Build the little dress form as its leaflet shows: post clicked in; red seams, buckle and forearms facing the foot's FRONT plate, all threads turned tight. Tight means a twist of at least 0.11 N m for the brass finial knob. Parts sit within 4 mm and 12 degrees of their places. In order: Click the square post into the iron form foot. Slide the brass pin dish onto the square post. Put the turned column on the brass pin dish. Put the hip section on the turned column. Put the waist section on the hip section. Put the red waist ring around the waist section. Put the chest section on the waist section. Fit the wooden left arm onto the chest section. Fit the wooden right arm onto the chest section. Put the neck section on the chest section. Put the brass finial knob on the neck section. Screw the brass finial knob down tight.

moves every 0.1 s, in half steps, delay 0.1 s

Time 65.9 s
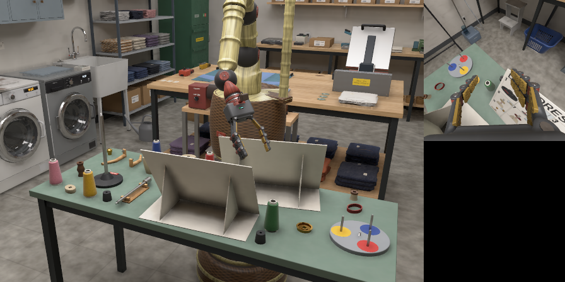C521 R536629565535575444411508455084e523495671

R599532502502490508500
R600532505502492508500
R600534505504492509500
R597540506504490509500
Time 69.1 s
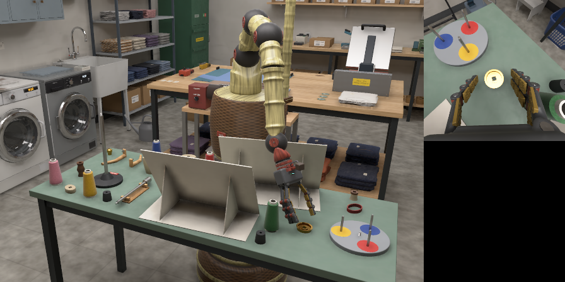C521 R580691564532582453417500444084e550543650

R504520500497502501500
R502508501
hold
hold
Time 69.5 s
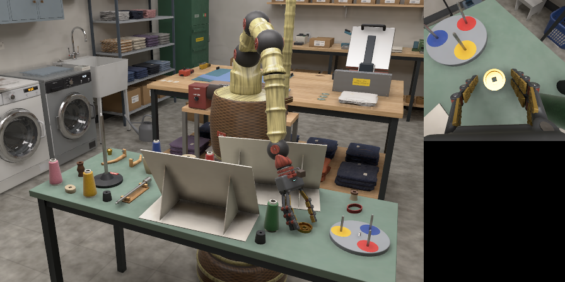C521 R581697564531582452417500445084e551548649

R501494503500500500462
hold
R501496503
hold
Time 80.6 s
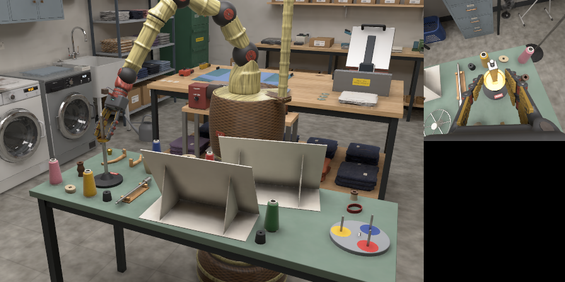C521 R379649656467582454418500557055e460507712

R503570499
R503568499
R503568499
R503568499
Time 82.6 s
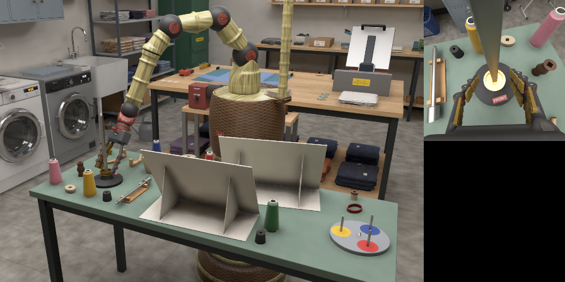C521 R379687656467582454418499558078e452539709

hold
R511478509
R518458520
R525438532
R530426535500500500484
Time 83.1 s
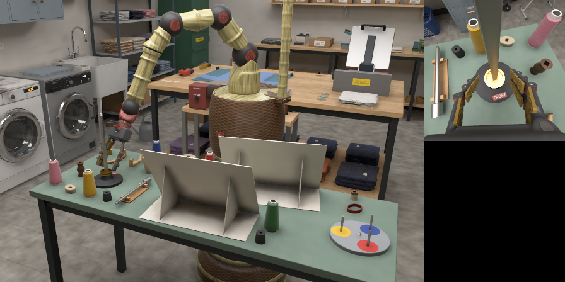C521 R381683658467582454418499558078e454535710

R526416530
R519410523
R512400512
R506394501
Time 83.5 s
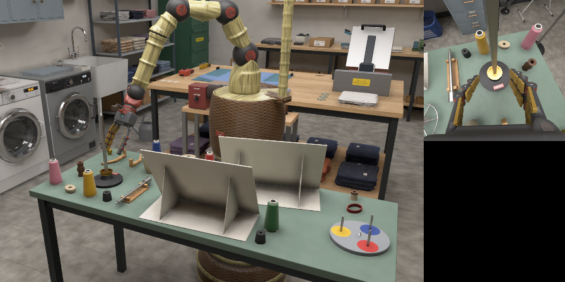C521 R386665665466582453419499558077e460518716

R503390499
R503390499
R498388499
R493390500500500500500
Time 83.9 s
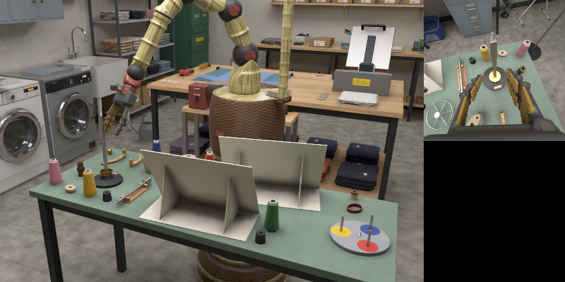C521 R386642666466582454419499558062e468500719

R483392501499510502500
R474394500500520504500
R463402503499528506500
R455418505498532508500
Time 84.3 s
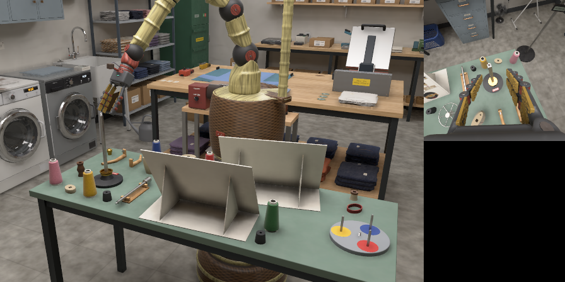C521 R382619666461581456423498564062e477486721

R448452508498534508500
R444488508496536507500
R448526508497534505500
R455554508498530503500
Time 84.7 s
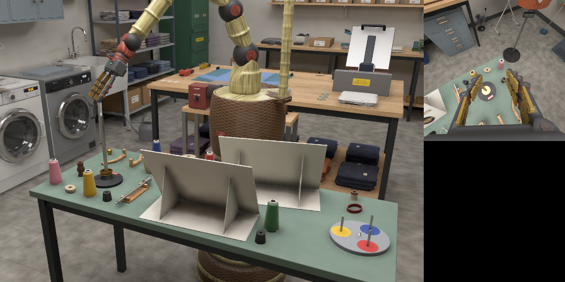C521 R371608668447577466442496582062e479483720

R462574509498526503500
R468588511498524503500
R473598509497522501500
R477600507497520501500
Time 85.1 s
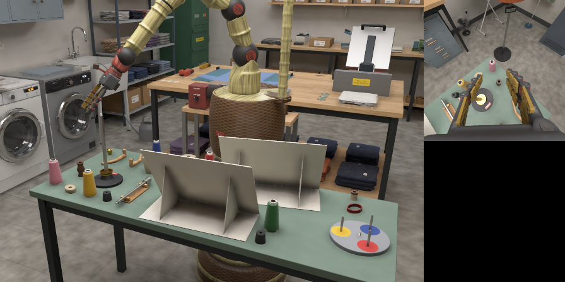C521 R361624669440576476460497592062e473499716

R477602507497518501500
R480604506498518499500
R482604506500516500500
R485604505499512502500
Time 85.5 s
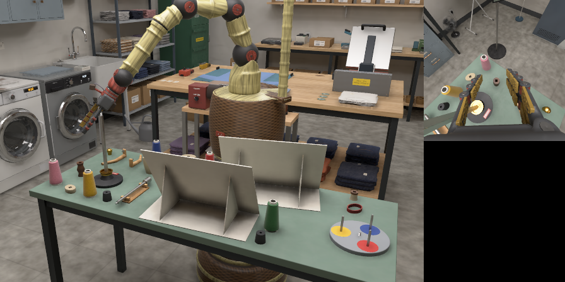C521 R355647671438577484474500597062e467520712

R494600506
R500590504
R503572502
R506550501
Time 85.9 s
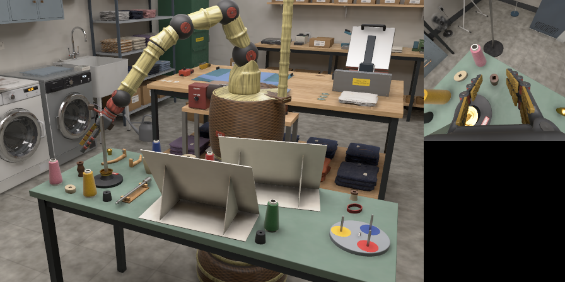C521 R352669672437577487479500598062e464541711

R505526499
hold
R504498500
hold
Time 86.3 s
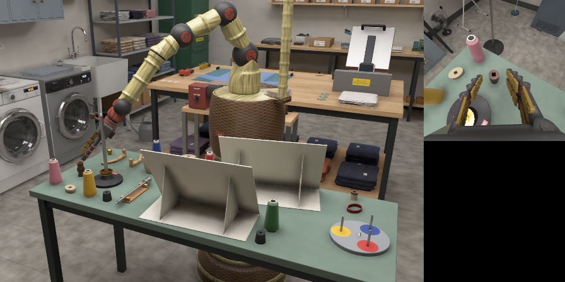C521 R352677671437577487479500598062e464549711

hold
hold
hold
R498510499
R492524498
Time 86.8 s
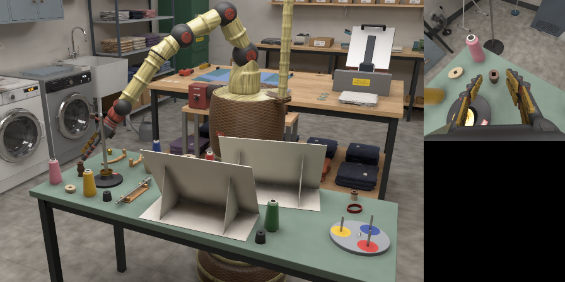C521 R352677672437577487479500598062e464549711

R489538498
R488540497
R489540495
R489538495500498500500
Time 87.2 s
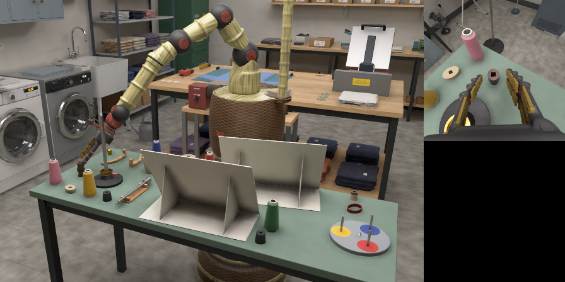C521 R349685671437577487479500598062e461556710

R492534498
R492526498
R498512499
R503500499
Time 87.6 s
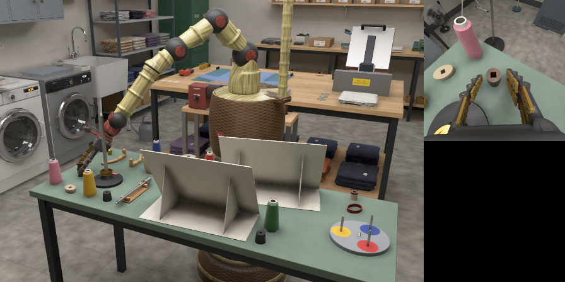C521 R346694670438577486478500598062e457564709

hold
R504496500500500500462
hold
hold
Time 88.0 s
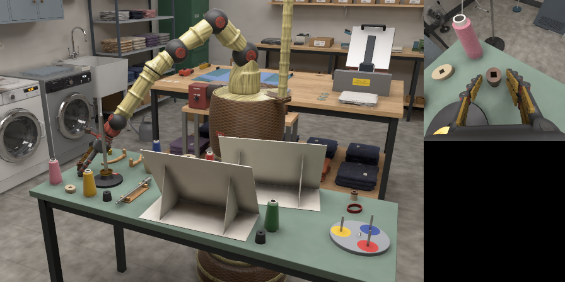C521 R346694670438577486478500598062e457565709

hold
hold
hold
hold
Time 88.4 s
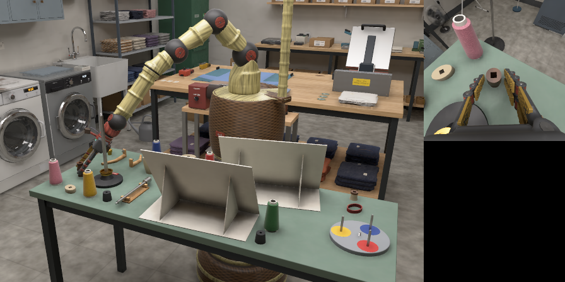C521 R346694670438577486478500598047e457565709

hold
hold
hold
hold
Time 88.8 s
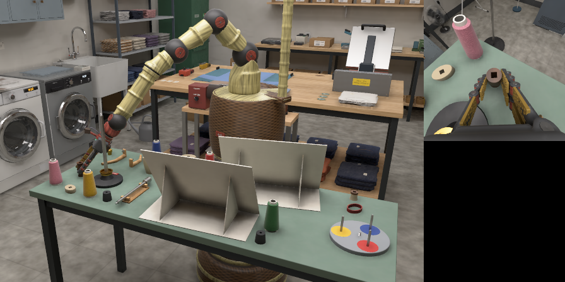C521 R346694670438577486478500598034e457565709

hold
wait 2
R504476500
R504452500
R502430501
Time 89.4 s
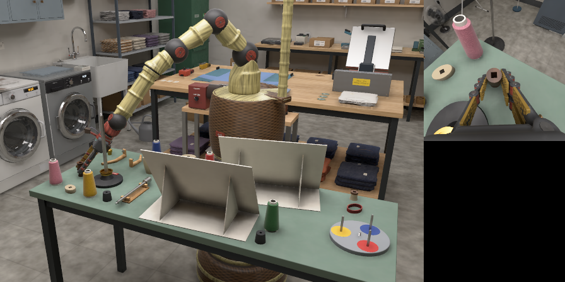C521 R346693670438577486478500598033e458564709

R502420501
R503408499
R503396499500500500500
R508390498
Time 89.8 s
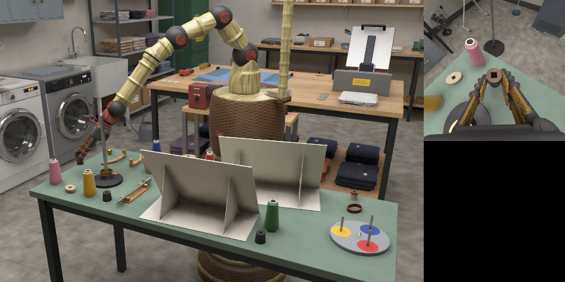C521 R346677670437577486478500598033e458549709

R514390497500498500500
R520392491500486500500
R523394489499474502500
R527396486497470501500
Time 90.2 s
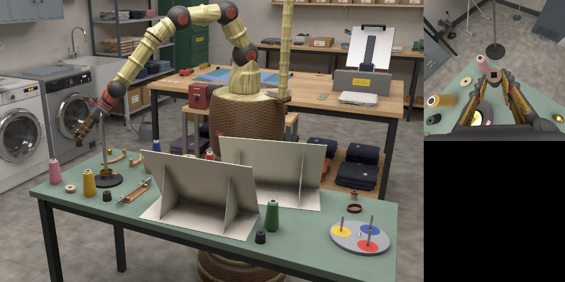C521 R348654669438576483474500597033e462527711

R532396482497468501500
R535398481497466501500
R538402481497466501500
R540410480500464500500
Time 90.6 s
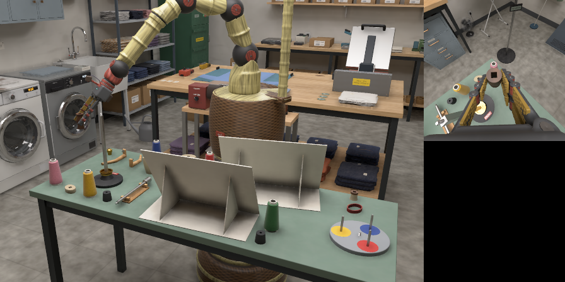C521 R354632665442575468452501588033e468509716

R542418481500462500500
R542432481500462500500
R542444481500464500500
R542454481503464499500
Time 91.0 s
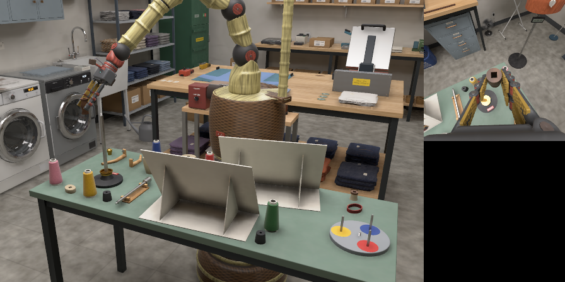C521 R362615661452574454431500572033e473496720

R542464481504462498500
R540478485504464498500
R538488488502468497500
R530492490501472498500
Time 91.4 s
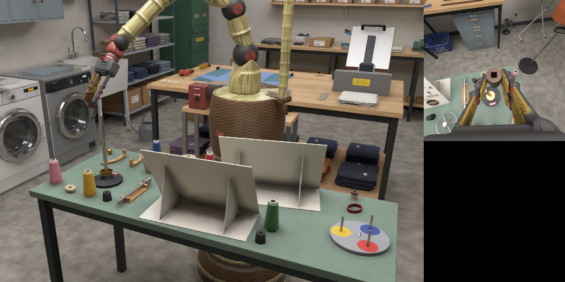C521 R371608657466576445414499551033e475492722

R523494493503478499500
R518502494503486499500
R512508496500494500500
R507512497
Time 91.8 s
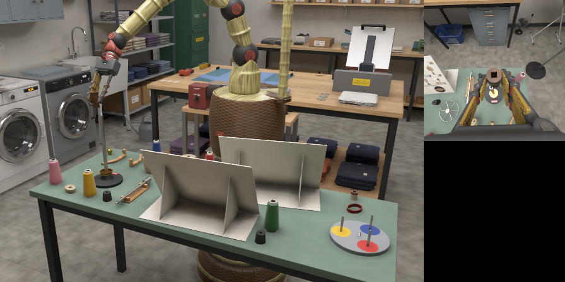C521 R375607655476578441407499537033e473492722

R504512500
R504508500
hold
hold
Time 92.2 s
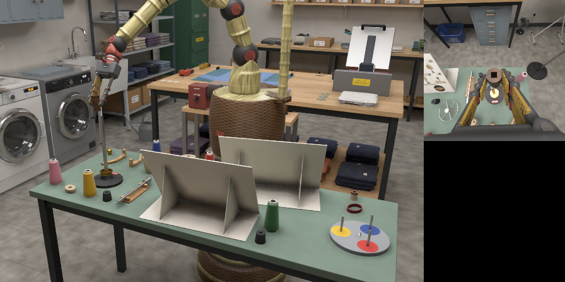C521 R376611654477577441407499536033e472493722

hold
hold
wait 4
R511498505500498500500
R518502509
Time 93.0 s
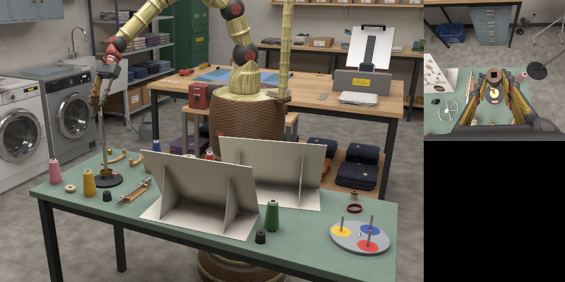C521 R376611654476577441407499536033e472493722

R518502509
R515502507
R510508504
R504514500
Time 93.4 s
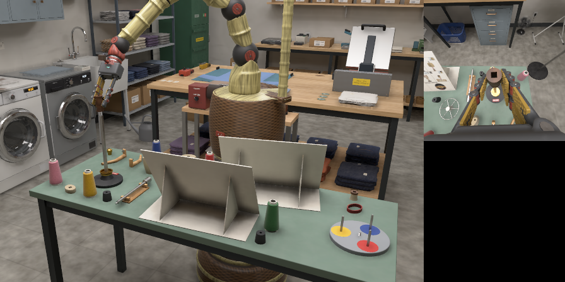C521 R379612656477577441407499535033e474493723

R503514499
R503512499
R504510500
R504506500
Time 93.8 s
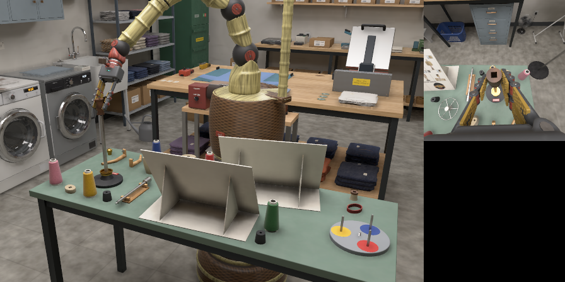C521 R379615656477577441406500535033e472495722

R504504500
R504504500
R504504500
R503502499
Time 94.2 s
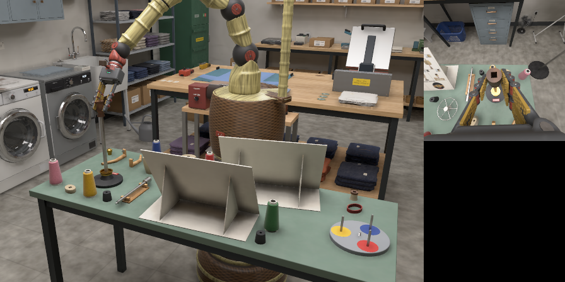C521 R379617656477577441406499535033e471496722

hold
hold
hold
R504516500
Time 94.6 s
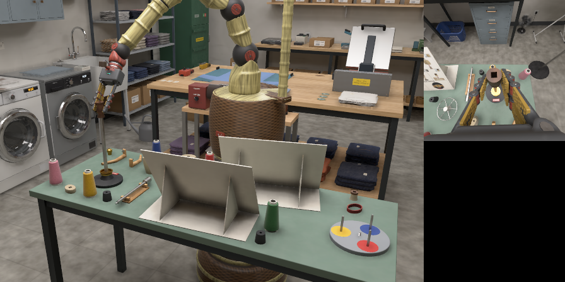C521 R379618656477577441406500535033e471496722

R503538502
R502558501
R502564501
R503568499
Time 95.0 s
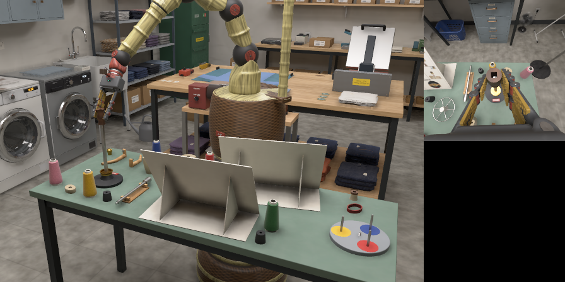C521 R379628656478578441406500535033e468500721

R503566499
R503568499
R503568499
R503568499
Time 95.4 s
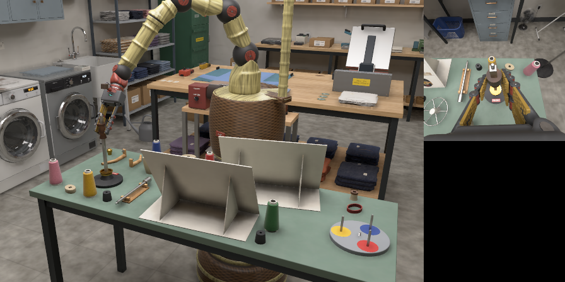C521 R379644656478577441406500535033e462510719

R503568499
R503568499
R503568499
R503568499
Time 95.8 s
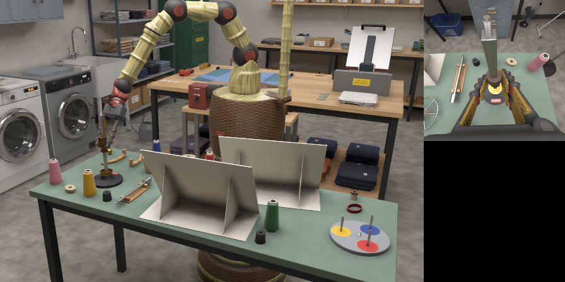C521 R379660656478577441406500535033e457522717

R502568501
R502566501
R503560499
R503542499
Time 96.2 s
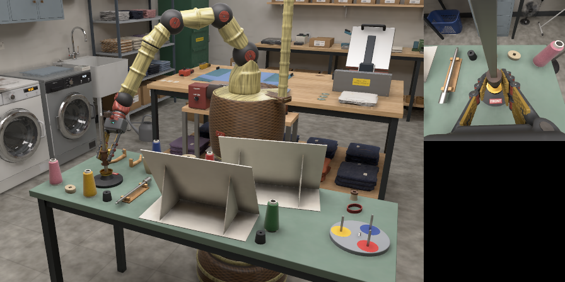C521 R379675656478577441406500535033e453534716

R503524499
R502514501
R502510501
R502504501
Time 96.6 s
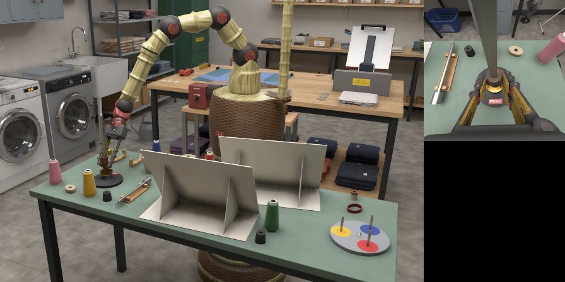C521 R379682656478577441406500535033e451540715

R503500499500500500523
hold
hold
hold
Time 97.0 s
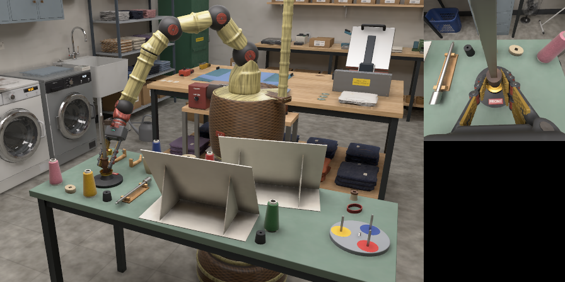C521 R379682656478577441406500535034e450541715

hold
hold
hold
hold
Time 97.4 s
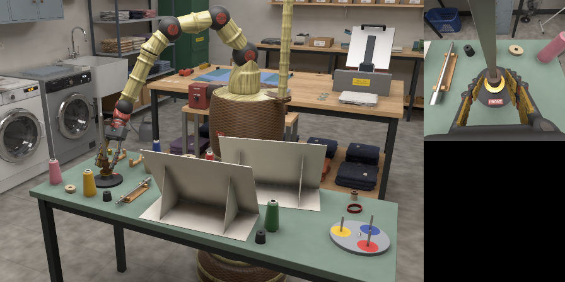C521 R379682656478577441406500535057e451541715

R502496501
hold
hold
hold
R509480512
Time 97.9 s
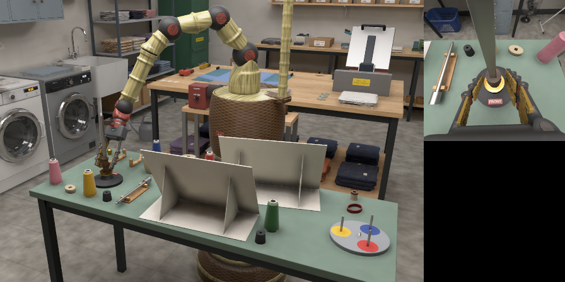C521 R379682656478577441406500535057e450541715

R515462526
R519444538
R524438545500500500540
R538438545500498500540
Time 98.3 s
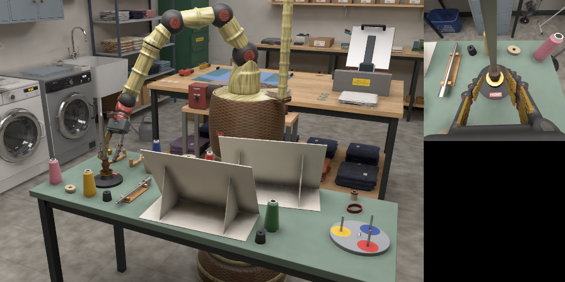C521 R381674662477577441407499536057e453534719

R555442541501496498540
R573450533504494498540
R589458526504490498540
R598466524504488498540
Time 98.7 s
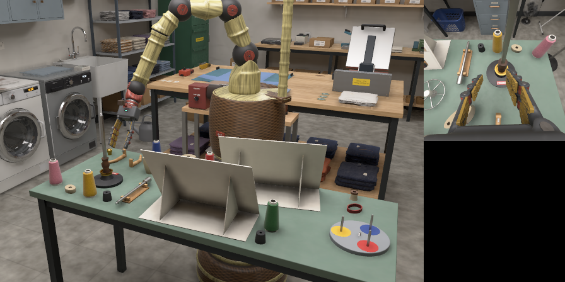C521 R394662671479578441406499533062e462520725

R599472526504488498540
R600480528502490497540
R602488529502490497535
R601500531502490497500
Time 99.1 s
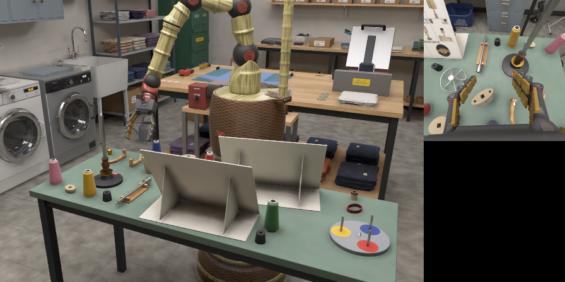C521 R415657677484580442403499526096e473510728

R600508533501490498500
R599520534501490498500
R597528533504488498500
R591536535504490498500
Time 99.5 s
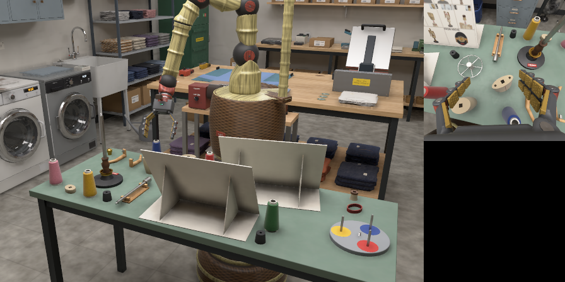C521 R437660684488580442402499519118e482507732

R587540534501492498500
R586548536501492498500
R581550536503492499500
R573548533503492499500
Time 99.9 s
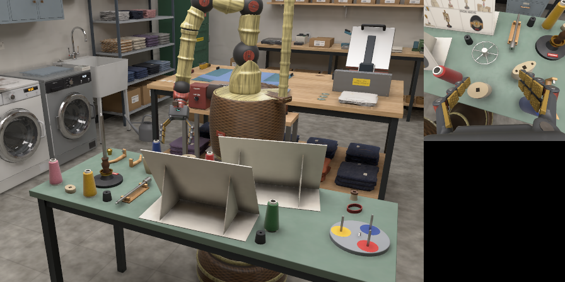C521 R455671692493581442401500512118e485512735

R565544528e489534510
R549532520502496501500e482524506
R531518514
R514506508
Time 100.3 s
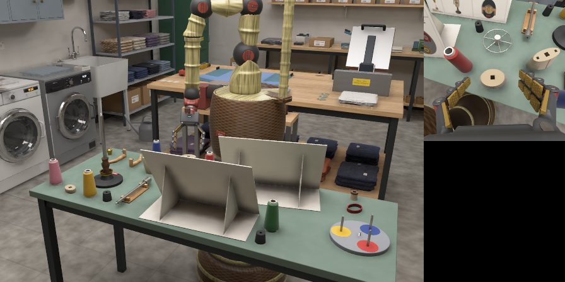C521 R468679697495582443400499508118e484519738

hold
R503498499
hold
hold
